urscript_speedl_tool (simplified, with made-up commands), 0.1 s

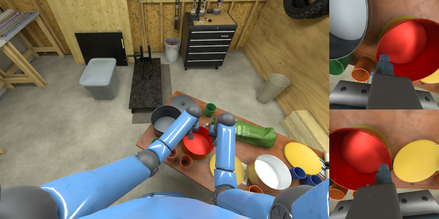R 285 774 340, 0 100 0, 96 0 -29, 0. L 138 775 386, 0 100 0, 96 0 -30, 0. Base. Head 0 54. Camera 927, 0 81 59, 100 0 0

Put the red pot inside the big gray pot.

right: speedl(in_tool([0.003, 0.001, 0.099, 0.01, 0.04, 0.00]), a=5)
right: rq_move(252)
left: speedl(in_tool([0.001, 0.002, 0.098, 0.00, 0.00, 0.00]), a=5)
left: rq_move(255)
set_base([0.000, 0.000, 0.00])
set_head([0.00, 0.00])
